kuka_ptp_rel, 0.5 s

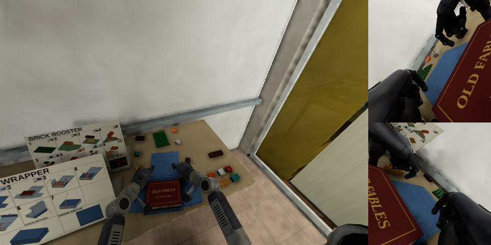R joints -10 1 -5 90 40 -36 -46, 496 3 779, 35 29 -89, 68 58 45, 36, tips 14 12 113, 15 83 115, 6 43 74, -10 40 66, -21 39 59. L joints 1 -11 2 99 39 -31 -60, 491 165 778, 51 3 -86, -77 47 -44, 35, tips 14 -14 113, 15 -83 114, 6 -44 74, -10 -40 66, -21 -39 60. Torso joints 570. Base. Camera 118 -7 1444, 79 -6 -61, -7 -100 0

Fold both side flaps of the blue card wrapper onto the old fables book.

R: PTP_REL {A1 0.59, A2 -0.41, A3 0.34, A4 0.27, A5 7.80, A6 -5.76, A7 -10.12}
R: GRIP(38.8)
R: SET_thumb({thumb_x 1.1, thumb_y -1.0, thumb_z 0.6})
L: PTP_REL {A1 -1.11, A2 -8.86, A3 2.26, A4 5.80, A5 6.02, A6 1.53, A7 -5.63}
L: GRIP(42.0)
L: SET_thumb({thumb_x 0.7, thumb_y 2.5, thumb_z -0.3})
